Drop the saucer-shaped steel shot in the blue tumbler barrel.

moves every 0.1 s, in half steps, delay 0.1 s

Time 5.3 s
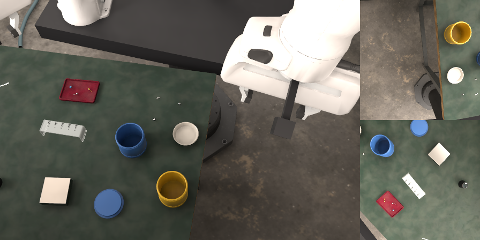C562 R417621350509599486424498435080e449570472 L536633326486599492405488528080e593561437

hold
Le511500495
Le528502487
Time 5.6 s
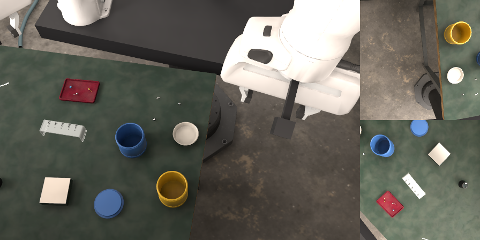C562 R417621350509599486424498435080e449570472 L536633326486599492405489528080e593561437

Le537504483
Le541504480
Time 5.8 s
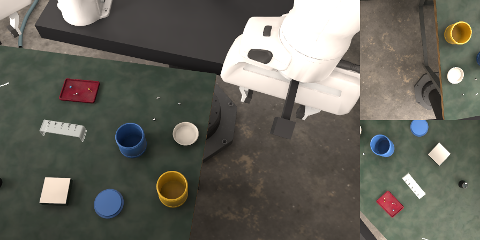C562 R417621350509599486424498435080e449570472 L536633326486599492405489528080e596562436

Le542506478
Le542508476
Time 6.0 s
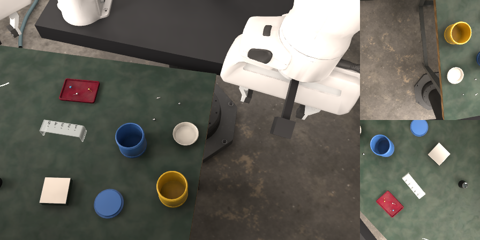C562 R417621350509599486424498435080e449570472 L536632326486599492405489528080e600562434

Le544510476
Le545512473
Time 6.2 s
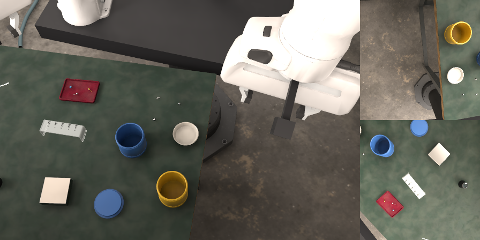C562 R417621350509599486424498435080e449570472 L536633325486599492405489528080e605563431

Le549516470
Le550518468
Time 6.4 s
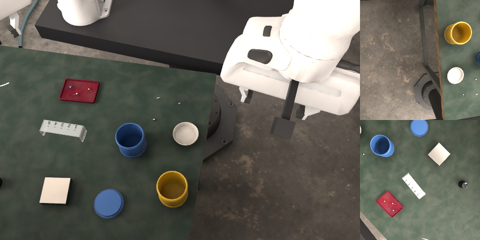C562 R417621350509599486424498435080e449570472 L536633325486599492405489528080e610564428

Le552522466
L500498500e553526463
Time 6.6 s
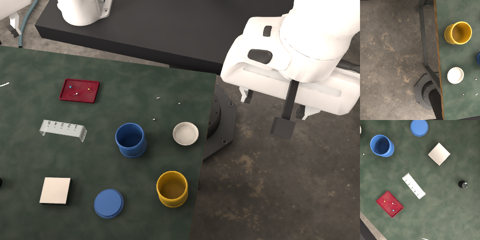C562 R417621350509599486424498435080e449570472 L536633326486599492405489528080e615566425

Le554530459
Le554536457
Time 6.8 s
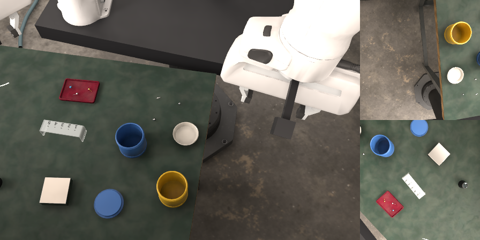C562 R417621350509599486424498435080e449570472 L536632325486599492405489528080e621569420

Le553542453
Le552548449
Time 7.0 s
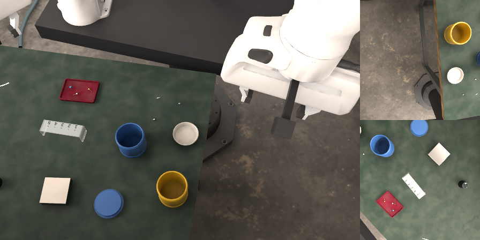C562 R417621350509599486424498435080e449570472 L536632326486599492405489528080e627573415

Le551554445
Le547558444
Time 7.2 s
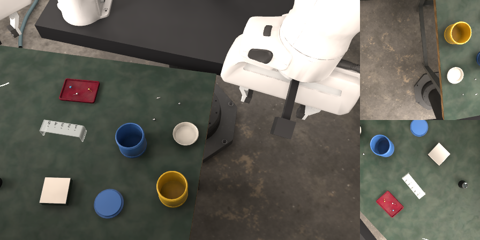C562 R417621350509599486424498435080e449570472 L536632326486599492405488528080e633578410

Le542564441
Le538570440
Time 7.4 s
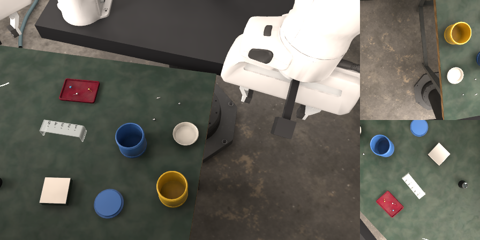C562 R417621350509599486424498435080e449570472 L536632325486599492405488528080e638585404

L497504503500502500460e529564446
L484516512497506503460e515542468
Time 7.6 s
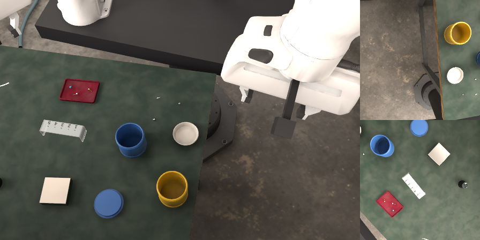C562 R417621350509599486424498435080e449570472 L536633326485599492405488528080e642593397

L469530524495510505460e509522486
L455542535491516506500e506516488
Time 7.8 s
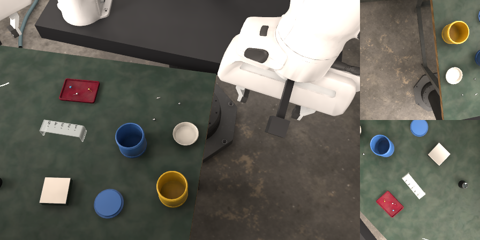C562 R417621350509599486424498435080e449570472 L534635327484598491406487531080e645598393

L445554539490520509460e505518485
L440562544488522511472e502518481
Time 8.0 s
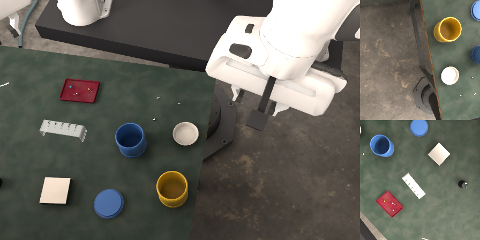C562 R417621350509599486424498435080e449570472 L530639330482598489408487536050e645599391

L437566547486522511500e497516478
L435568548484522512500e490510474
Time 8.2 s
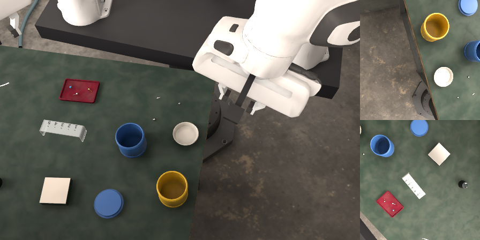C562 R417621350509599486424498435080e449570472 L521648336476596486413485546032e645601389

L435568546484522510500e481504470
L435568546484522510500e472498466
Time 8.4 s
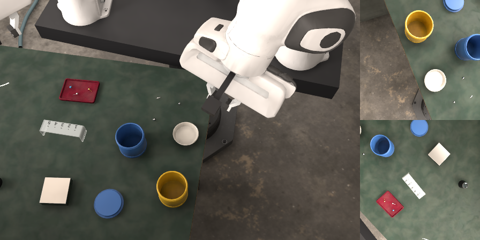C562 R417621350509599486424498435080e449570472 L514655341471594483417485554022e643602386

L434570544484522510500e462494460
L436572541482522510500e453492455
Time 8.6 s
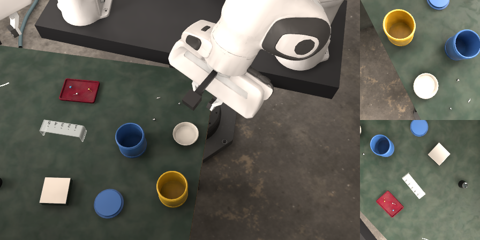C562 R417621350509599486424498435080e449570472 L508661345468593480421486560022e640602382

L436574541482522510500e441494450
L437574539481522508500e434500445
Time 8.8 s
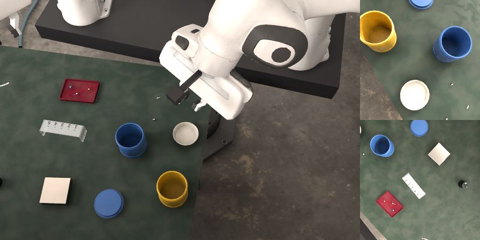C562 R417621350509599486424498435080e449570472 L499671351462589476429488569022e634601377

L438576535481522508500e427512441
L437578531481522508500e424526437
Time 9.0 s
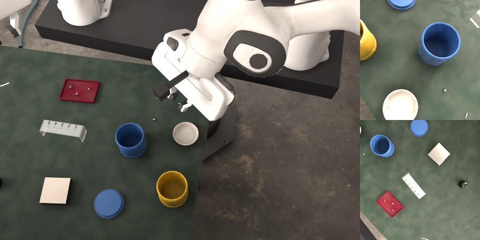C562 R417621350509599486424498435080e449570472 L492679355457587473435491576022e627601370

L440578526481520506500e427538441
L449572518486516501500e433540450
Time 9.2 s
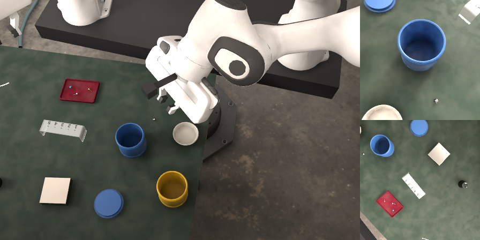C562 R417621350509599486424497435080e449570472 L487686358454584472440494580022e618604363

L459564509491512498500
L469552501
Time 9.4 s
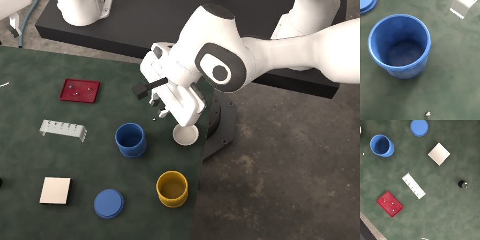C562 R417621350509599486424498435080e449570472 L480696361451582470447499585022e610608358

L481538496
L488524494
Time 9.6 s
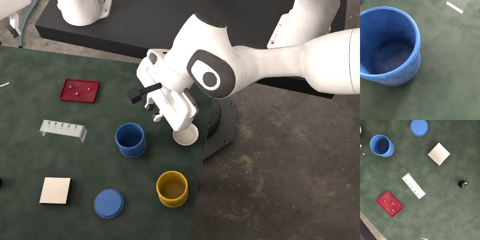C562 R417621350509599486424498435080e449570472 L477701361451582470448500585022e605612354

L493514497
hold
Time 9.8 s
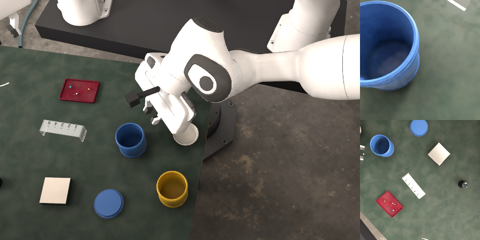C562 R417621350509599486424498435080e449570472 L476704360451582470448500585022e603614353

hold
L504508501
